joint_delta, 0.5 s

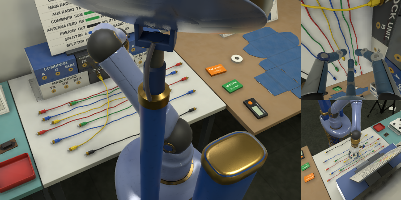R joints -38 40 -54 108 36 39 12, 546 -68 98, 18 -19 -97, 69 -67 26, 24, tips 0 -20 147, 17 10 146, -17 10 146. Torso joints 504. Base. Camera -390 350 1024, 59 -34 -73, -49 -87 2

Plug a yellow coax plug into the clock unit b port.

R568530474484532583607499t500501500i500500500m500500501 B500500500
